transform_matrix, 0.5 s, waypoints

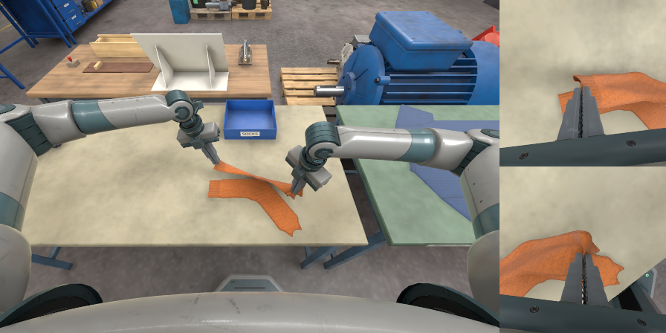R 457 -159 108, 5 4 -100, -81 -58 -7, 3. L 583 130 108, 1 -25 -97, 1 -97 25, 2. Base. Head 0 54. Camera 129 0 704, 58 0 -81, 0 -100 0
right matrix: 0.585 -0.810 0.053 0.457 -0.811 -0.583 0.038 -0.159 0.001 -0.066 -0.998 0.108; gripper: 0.003
left matrix: 1.000 0.010 0.007 0.583 0.011 -0.967 -0.254 0.130 0.004 0.254 -0.967 0.108; gripper: 0.002
base: 0.000 0.000 0.000
head: -0.001 0.948

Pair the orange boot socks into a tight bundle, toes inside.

right matrix: 0.585 -0.809 0.052 0.410 -0.811 -0.584 0.042 -0.137 -0.003 -0.067 -0.998 0.058
left matrix: 1.000 0.011 0.003 0.536 0.011 -0.967 -0.254 0.151 0.000 0.254 -0.967 0.057; gripper: 0.000
